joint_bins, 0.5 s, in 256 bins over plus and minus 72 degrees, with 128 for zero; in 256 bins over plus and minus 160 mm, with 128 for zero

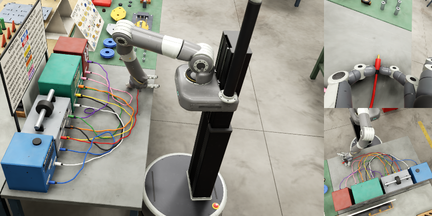R joints 11 74 -23 120 49 -34 125, 328 -400 9, -4 -67 -75, -98 -10 14, 8, tips 0 -18 157, 30 124 158, 0 13 160, -30 125 157. Torso joints 921. Base. Camera 465 1417 1490, -13 -73 -67, -99 8 9

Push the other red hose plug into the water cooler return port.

124 119 126 136 128 128 126 0 128 128 128 128 128 128 128 128 128 128 128 128 128 128 128 128
